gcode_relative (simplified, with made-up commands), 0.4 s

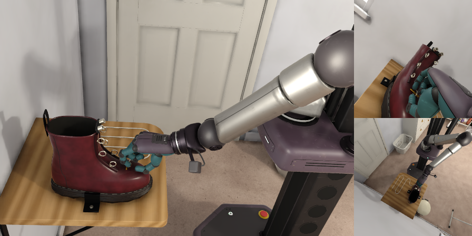R 525 152 92, 46 -5 -89, 88 -7 47, 5, tips 17 33 106, 18 62 108, 6 44 74, -10 40 66, -22 39 60. Base. Camera 507 815 748, -10 -80 -59, -99 5 11

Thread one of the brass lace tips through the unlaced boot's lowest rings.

G91 G1 X4.5 Y-2.5 Z0.1 A2.0 B-0.2 C-2.0 S4.9
